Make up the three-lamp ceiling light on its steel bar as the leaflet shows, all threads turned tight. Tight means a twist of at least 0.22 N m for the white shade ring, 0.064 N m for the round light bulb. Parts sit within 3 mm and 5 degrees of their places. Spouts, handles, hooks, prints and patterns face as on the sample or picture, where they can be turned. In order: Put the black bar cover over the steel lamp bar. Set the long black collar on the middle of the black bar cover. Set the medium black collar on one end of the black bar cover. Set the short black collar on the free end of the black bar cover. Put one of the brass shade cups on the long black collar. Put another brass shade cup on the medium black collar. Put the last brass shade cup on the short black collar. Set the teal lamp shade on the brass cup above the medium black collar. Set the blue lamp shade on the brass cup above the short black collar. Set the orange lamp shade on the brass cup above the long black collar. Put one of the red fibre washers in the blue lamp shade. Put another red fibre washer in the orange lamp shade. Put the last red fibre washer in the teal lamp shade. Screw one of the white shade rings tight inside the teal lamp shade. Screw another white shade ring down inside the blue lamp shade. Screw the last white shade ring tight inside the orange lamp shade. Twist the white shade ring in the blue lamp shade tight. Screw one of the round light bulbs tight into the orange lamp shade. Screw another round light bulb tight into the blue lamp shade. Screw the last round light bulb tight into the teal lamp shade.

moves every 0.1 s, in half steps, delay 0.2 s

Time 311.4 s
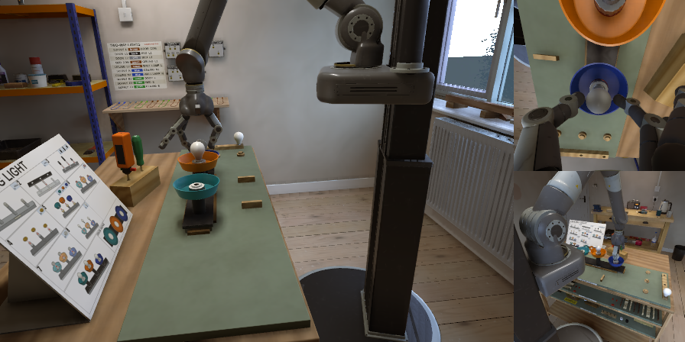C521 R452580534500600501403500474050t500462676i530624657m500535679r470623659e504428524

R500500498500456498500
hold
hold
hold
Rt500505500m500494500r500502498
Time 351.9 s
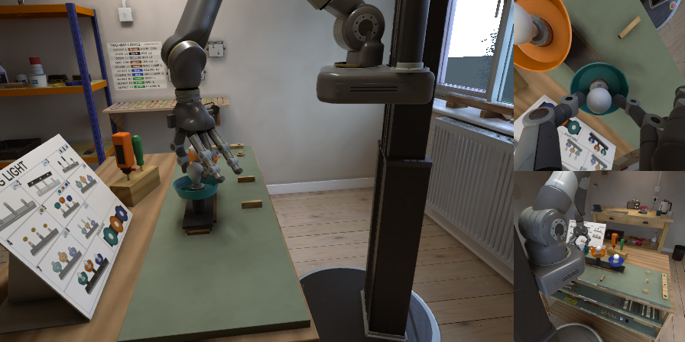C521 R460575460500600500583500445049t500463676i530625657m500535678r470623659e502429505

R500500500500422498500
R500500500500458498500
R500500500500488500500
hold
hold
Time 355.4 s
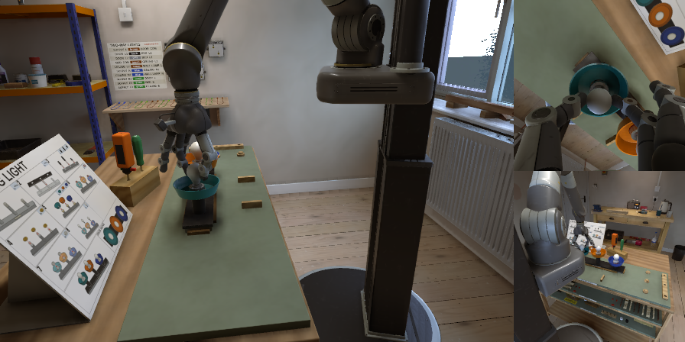C521 R459576460500600500422500563039t500467676i530594676m500529678r470595676e516427473

R500498502500464500500t500497499m500503499
R500500500500440500500t500497500m500503500
R500500500500416500500
R500500498500398500500t500499500i500507497m500502500r500507497
R502500500500392500500i500518490m500502500r500518490
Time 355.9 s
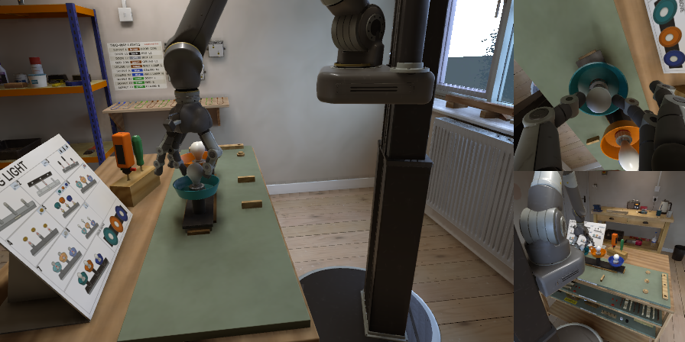C521 R459576460500600500405500531046t500464676i530594676m500533678r470595676e514426476

R502500500500390500500i500520489r500520488
R500500500500390500500i500518488r500516489
R500500500500390498500i500513490r500513490
R502500500500392498500i500505495r500509493
R500500500500392500500i500508493r500506495
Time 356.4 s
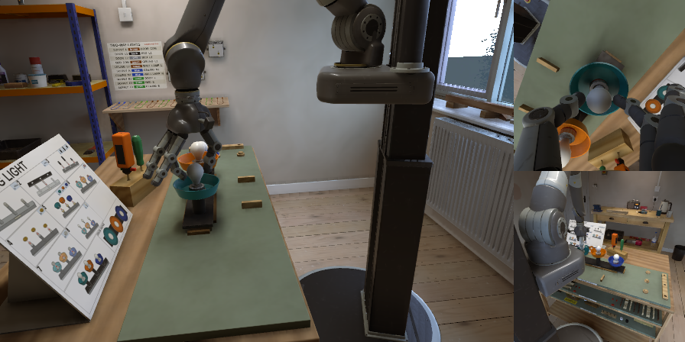C521 R459576460500600500426500432049t500463676i530617664m500535678r470616663e509426487

R500500500500390500500i500508493
R502500500500390500500i500508493e488506530
R502500502500392500500i500504497
R502500500500392500500
R500500500500390500500
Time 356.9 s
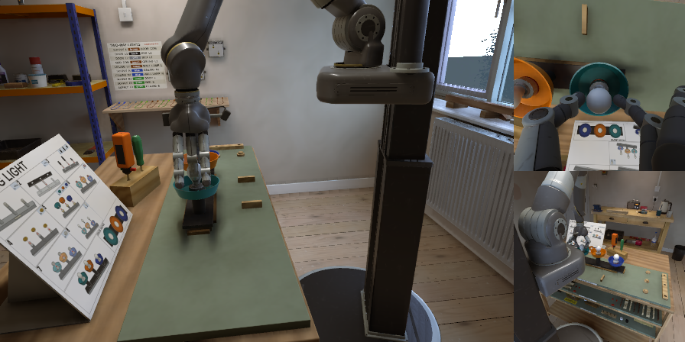C521 R460576459500600500523500403049t500463676i530625657m500535678r470624657e505427497

R500500502500390500500
R500500502500392500500
R500500502500394500500
R500500500500404500500
R500500500500422500500
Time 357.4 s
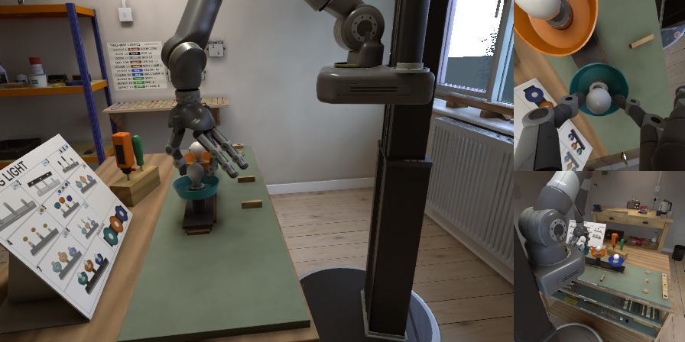C521 R460576460500600500596500473049t500463676i530625657m500535678r470624657e501430507

R500500500500456500500
hold
hold
Rt500504500m500496500
R500500502500504500500t500505500
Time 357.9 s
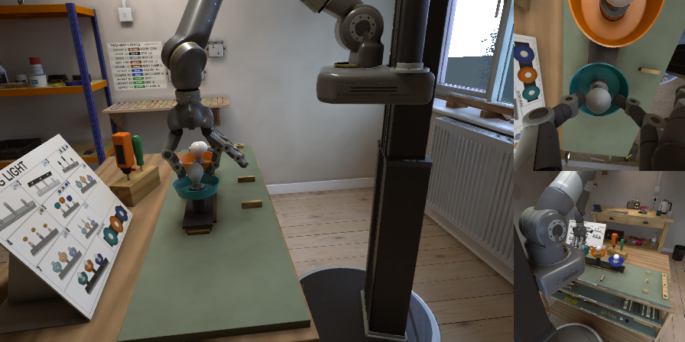C521 R460576460500600500598500520049t500463676i530625657m500535678r470624657e499433512

R500500500500512500500t500505500m500496500
R502500500500524500500t500499500m500496500
R502500500500556500500t500502500i500499501m500498500
R502500500500588500500t500506498i500495504m500493498r500496504
R500498500500604500500t500510498i500493506m500488497r500493506
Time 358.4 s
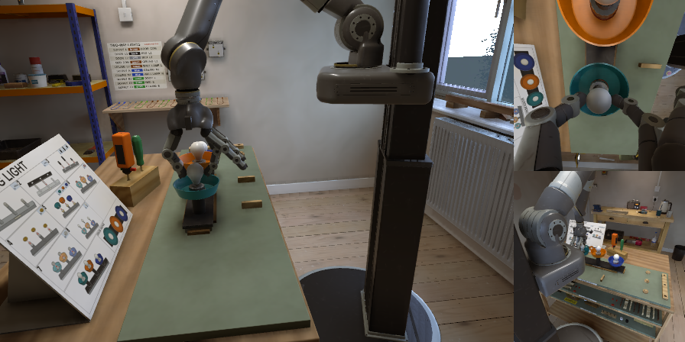C521 R460576460500600500600500505042t500465676i530625657m500530678r470624657e499432512

R500498500500608500500t500510497i500492506m500487496r500493506
R500498500500610500500t500511497i500492506m500487496r500492506
R500498500500610500500i500492506r500492506
R500498500500610500500i500492505r500492506
R500498500500612500500i500492505r500492505
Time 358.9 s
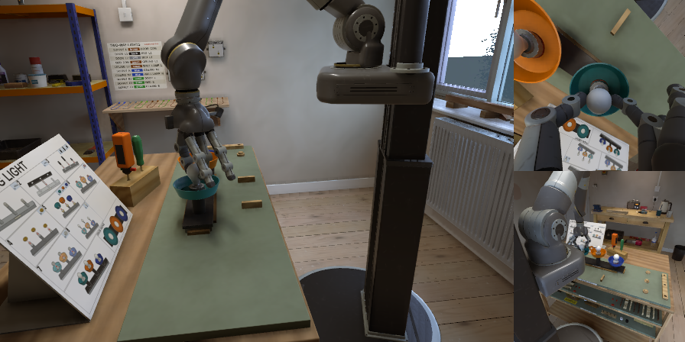C521 R460576460500600500556500417039t500467676i530615664m500529677r470616665e502429503

R500498500500616500500t500510498i500492505r500492505
R500498500500616500500i500492505m500486496r500493504e520490455
R500498502500614500500i500492505r500493504
R500498500500614500500i500491504r500494503
R500498502500614500500
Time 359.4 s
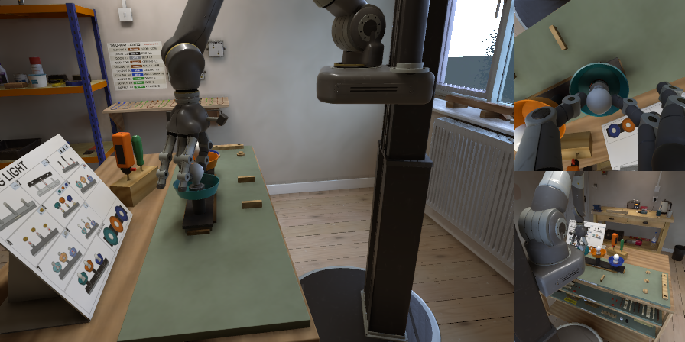C521 R459576459500600500451500413039t500467676i530603672m500529677r470604672e507427492

R500498502502614500500i500496502r500496502
R500498502502614500500
R500498502500614502500
R501498504500610502500
R500498502500598500500
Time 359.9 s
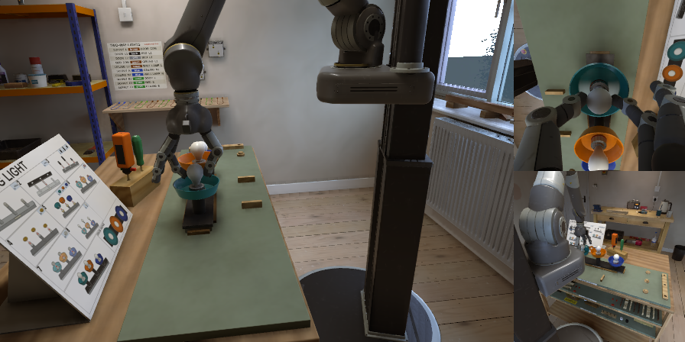C521 R459576459500600500400500505039t500467676i530595676m500529677r470597675e512426481

R500498502500568500500
R500498502500528500500
hold
R500498502500500500500
hold
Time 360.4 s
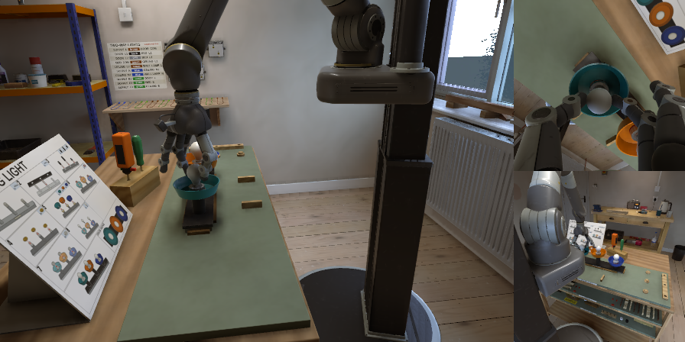C521 R459576460500600500422500563039t500467676i530595676m500529677r470597676e515427473

Rm500487496r500499500
R502498502500498500500t500505499m500494499
R502498502500496500500t500499500m500500501r500501500
R500498502500494500500t500498500m500501500r500501500
R500498502500492500500t500497500m500502500
R500500500500474500500t500497500m500503499
R500500500500450500500t500497500
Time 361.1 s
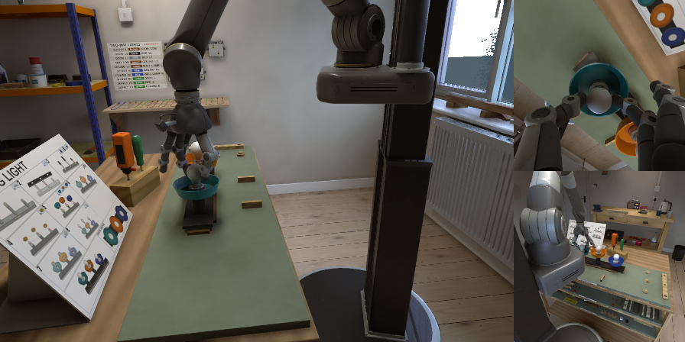C521 R459576460500600500421500561042t500466676i530595676m500530678r470597676e515427473

R500500500500426500500t500498500i500507497m500503500r500506497
R500500500500404500500i500517491r500515491
R500498500500392500500i500522486r500520487
R500498498500392500500i500519487m500501500r500518487
R502500498500392500500i500512490m500501500r500513490
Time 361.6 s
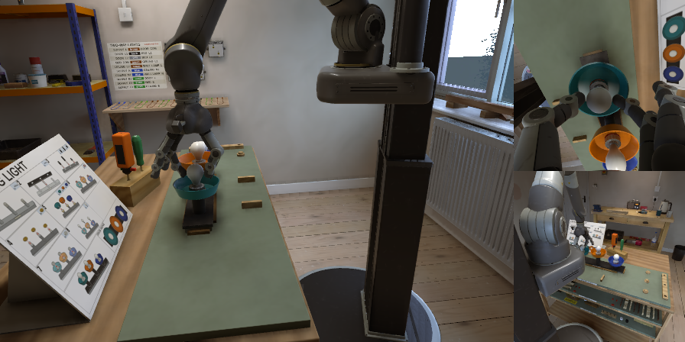C521 R459576460500600500400500498049t500462676i530606671m500534678r470607671e512426482

R502500500500390500500i500507494r500508494
R502500502500390500500i500503497
R500500500500392498500i500503497r500502498
R500500500500392498500
R500500500500390500500
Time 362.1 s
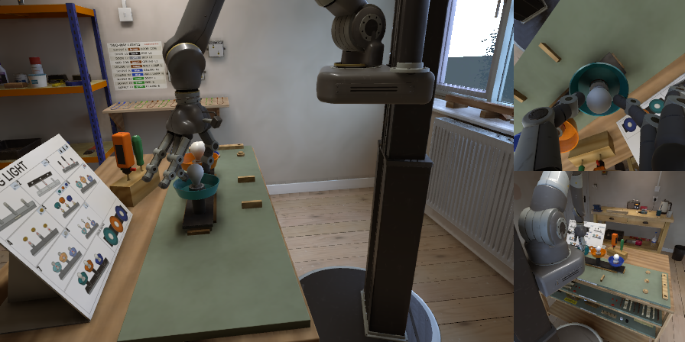C521 R459576459500600500444500417049t500462676i530619662m500535678r470624658e508426490

R502500502500390500500i500503497
R502500500500390500500i500503497
R500500500500392500500i500503497
R500500502500392500500i500505496
R502500502500392500500
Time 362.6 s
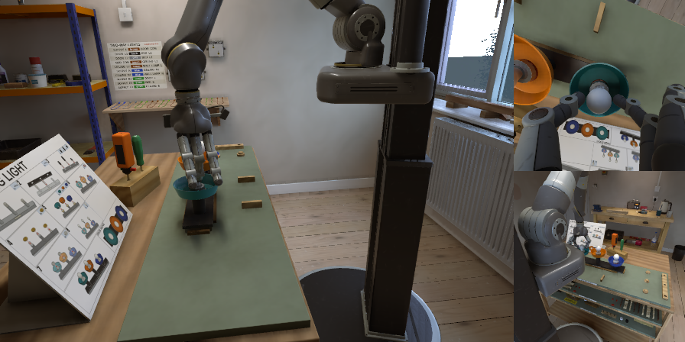C521 R460576459500600500546500411050t500462676i530617664m500535678r470624657e503429501

R502500502500394500500i500506495
R500500500500404500500i500505496
R500500500500414500500i500504496
R500500500500438500500
R500500500500474498500
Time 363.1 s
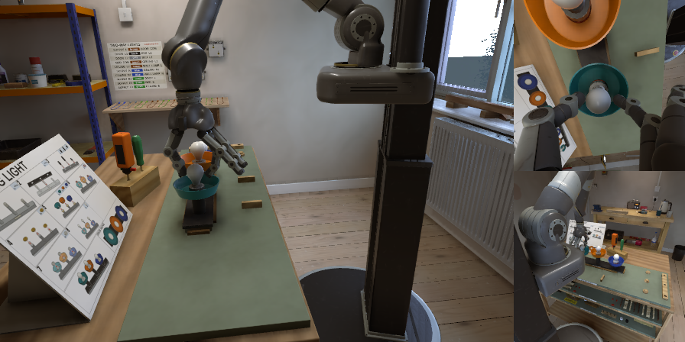C521 R460576460500600500600500492050t500462676i530621660m500535678r470624657e499432511

hold
R500500500
hold
Rt500505500m500495500
R500500500500502500500
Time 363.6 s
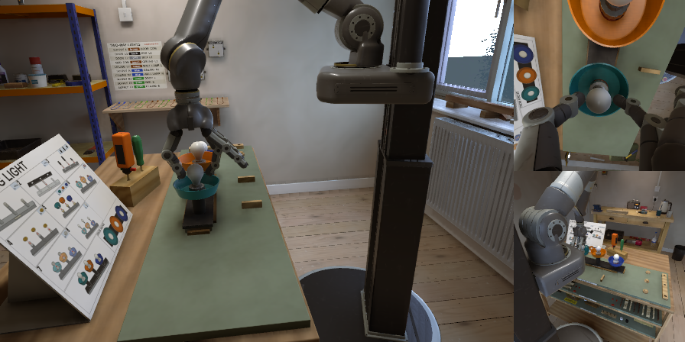C521 R460576460500600500598500520050t500462676i530624657m500535678r470624657e498434513

R500500500500506500500t500505500
R502500500500514500500t500501500m500499500
R502500500500538500500t500504499i500499501m500496499r500499501e513484468
R502500500500576500500t500508498i500494505m500489497r500494505
R500498498500602502500t500512496i500493506m500484495r500493506
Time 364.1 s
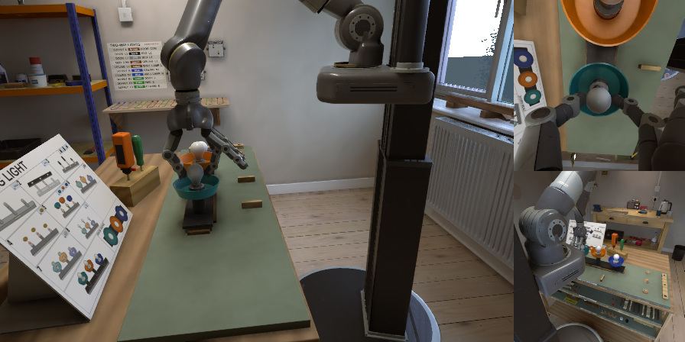C521 R460576460500600500599500510043t500465676i530624657m500531678r470624657e498433513

R500500500500610500500i500492506m500486496r500492506e518484457
R500498500500612500500t500513497i500492506m500485496r500492506
R500498500500614500500t500512497i500492506r500492506
R500498500500614500500i500492505r500492505
R500498500500614500500i500492505r500492505
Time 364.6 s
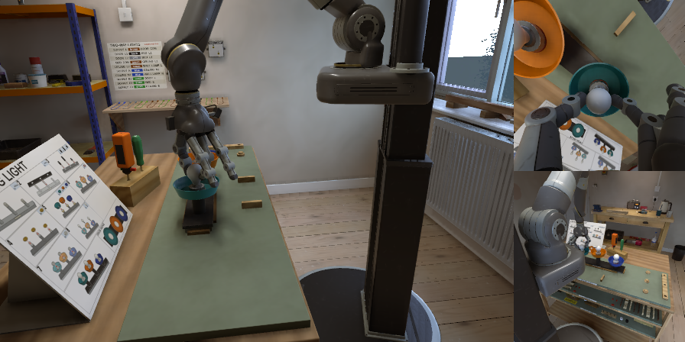C521 R460577459500600500554500416038t500467676i530613666m500528677r470613666e504428499

R500498500502614500500i500492505r500492505
R500498502502614500500i500492505r500492505
R500498502500616500500i500492504r500492504
R500498502500616500500i500493504r500493503
R500498502500616500500i500494503r500494502
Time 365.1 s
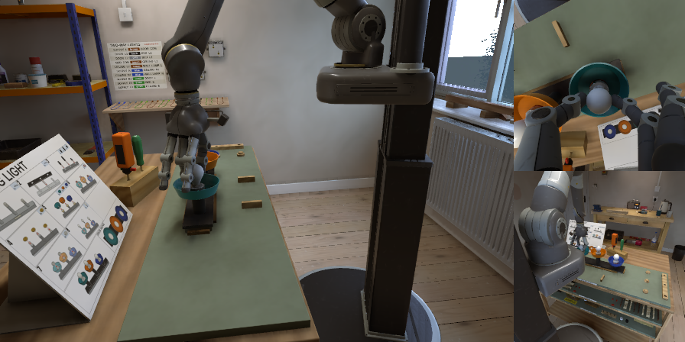C521 R459577459500600500448500415038t500468676i530601674m500529677r470601674e508427488

R500498502502614500500
R500498502502610500500
R500498502500604500500
R500496500500594500500
R500496500500582500500
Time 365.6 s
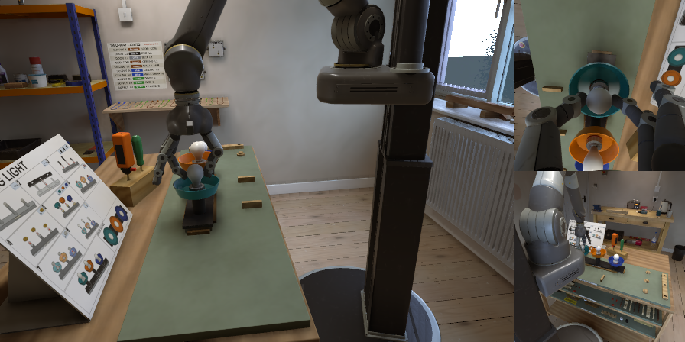C521 R459577460500600500400500496038t500468676i530595676m500529678r470595676e512427479

R500496498500568502500
R500496502500554500500t500509498i500499500m500486496r500500501
R500494502500538500500t500510497m500485495
R500496500500520500500m500484495
R500496500t500511497
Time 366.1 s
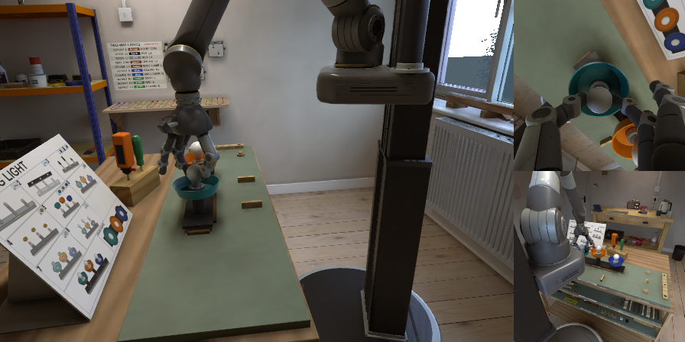C521 R459577460500600500419500559037t500468676i530594677m500528678r470595676e516428472

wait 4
R500492500
hold
hold
R500498500500500500500
hold
hold
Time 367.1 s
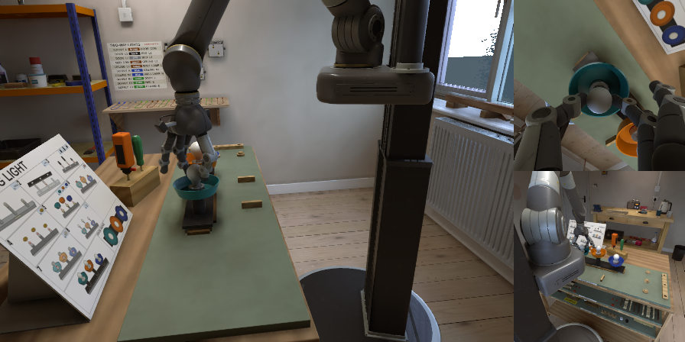C521 R459577460500600500422500563037t500468676i530594676m500528678r470595677e516428471

hold
R500500500500500500500
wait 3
R500494500500504500500t500508498m500487496
R500492502500506500500t500503500m500495499
R500492502500508500500t500499500m500501500
R500490502t500498500m500502500
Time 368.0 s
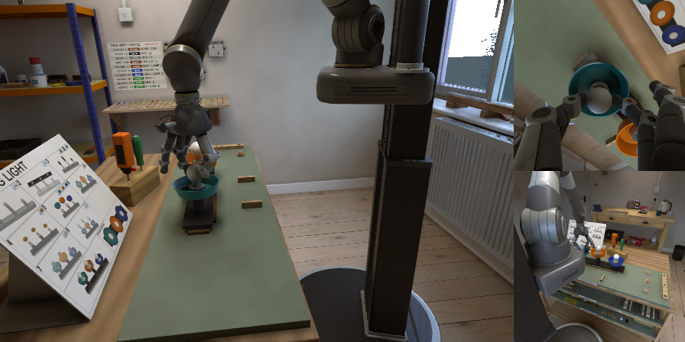C521 R459577460500600500423500563037t500468676i530594676m500528678r470595677e516428470

R500488500500504500500t500498499m500503499
R500486500t500497499m500503499
R500478500t500490500i500514493m500512500r500514493
R502464502t500482500i500517491m500519500r500519490
R502438502t500480500i500517490m500521500r500516490
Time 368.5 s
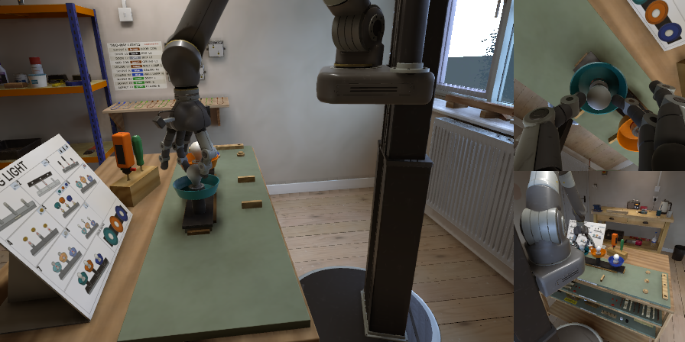C521 R459574460500600500425500566046t500464676i530594676m500533677r470595676e518426471

R500418502i500516489m500514500r500512492
R500422500i500514490r500510492
R500442500i500510492r500510491
R500470500r500507494
Rr500505496
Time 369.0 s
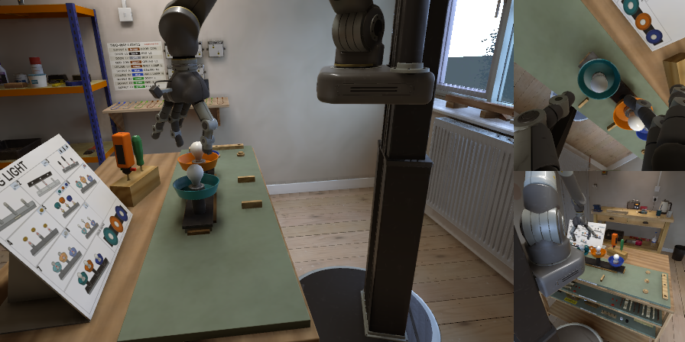C521 R459556460500600500425500566088t500443676i530621660m500555678r470619662e527417475

hold
Ri500501499
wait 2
R500502500
hold
R500502500
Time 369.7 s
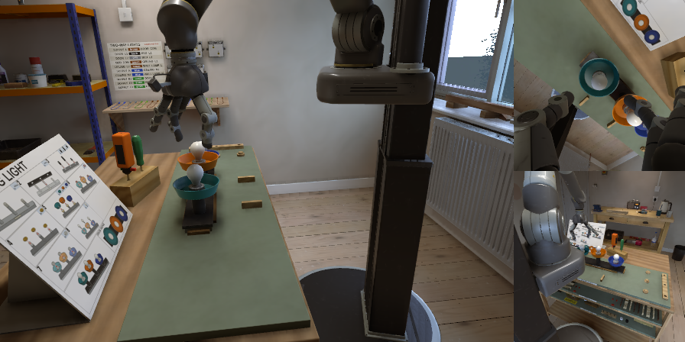C521 R459554460500600500425500566089t500443676i530624657m500555678r470625657e529416475

hold
R500500500
hold
hold
hold
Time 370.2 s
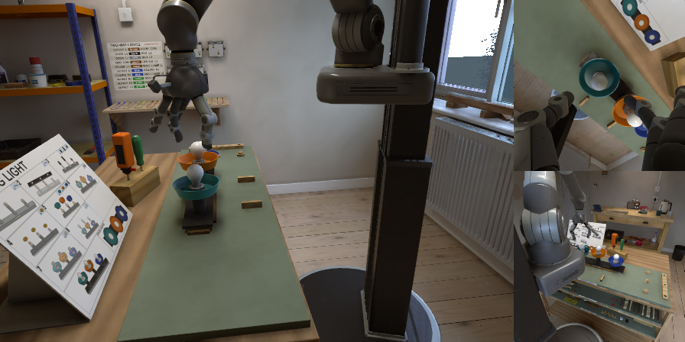C521 R459554460500600500425500566089t500443676i530624657m500555678r470625657e528416475

hold
hold
hold
hold
hold
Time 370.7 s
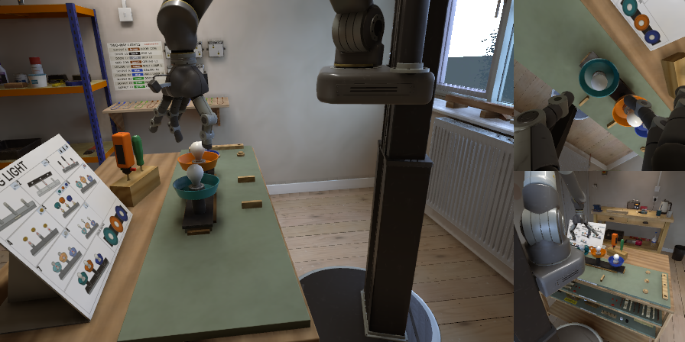C521 R459554460500600500425500566089t500443676i530624657m500555678r470625657e528416475

done
